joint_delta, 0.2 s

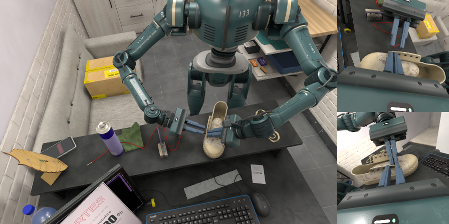R joints 56 46 -75 88 -33 44 -82, 489 -56 71, 7 97 -24, 98 -11 -15, 14. L joints 70 27 -78 76 -63 62 -56, 497 -17 66, -17 -75 -64, -98 10 15, 2. Torso joints 486. Base. Camera 951 -30 785, -59 -19 -79, -20 98 -9

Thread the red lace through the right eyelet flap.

R513520491560487465536500 L500500500499500500500498
